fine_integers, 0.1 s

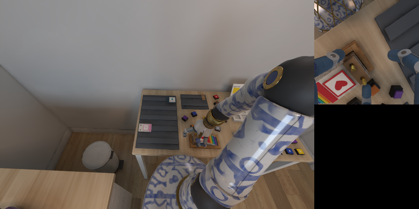R 339 -39 62, 1 26 -97, 89 44 13, 79, tips 0 -48 147, 41 23 147, -42 24 147. Base. Camera 16 153 743, 62 1 -78, 2 -100 0
33865,-3888,6237,-15603,-25584,-3441,7941,0,-4822,14703,4061,2342,14657,-4164,2389,14694,0,0,0

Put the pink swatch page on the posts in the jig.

33879,-3892,7573,-15608,-25589,-3442,8020,0,-4843,14703,4095,2365,14660,-4219,2375,14694,-21,-10,1
